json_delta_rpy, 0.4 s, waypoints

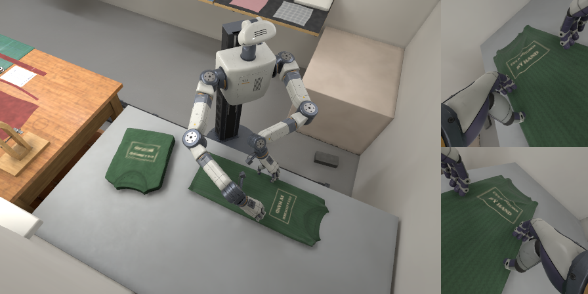R 710 -243 47, -7 5 -100, 64 77 0, 58, tips 15 10 124, 21 83 125, 4 83 125, -12 84 121, -28 86 109. L 576 -100 47, 5 -7 -100, -81 -59 0, 58, tips 15 -10 124, 21 -83 125, 4 -83 126, -13 -84 122, -28 -86 109. Base. Camera 1061 -596 1299, -49 23 -84, 37 93 4

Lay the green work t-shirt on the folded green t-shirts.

{"right": {"position": {"x": 0.7, "y": 0.0, "z": -20.8}, "index": {"index_x": 0.0, "index_y": 0.2, "index_z": 0.0}, "middle": {"middle_x": 0.0, "middle_y": 0.1, "middle_z": 0.0}, "ring": {"ring_x": 0.0, "ring_y": -0.6, "ring_z": 0.0}, "little": {"little_x": 0.0, "little_y": 0.2, "little_z": 0.0}}, "left": {"position": {"x": 0.1, "y": -0.3, "z": -20.4}, "index": {"index_x": -0.1, "index_y": -0.5, "index_z": -0.2}, "middle": {"middle_x": 0.0, "middle_y": -0.1, "middle_z": 0.0}, "ring": {"ring_x": 0.0, "ring_y": 0.6, "ring_z": -0.1}, "little": {"little_x": 0.2, "little_y": 0.6, "little_z": -0.3}}}
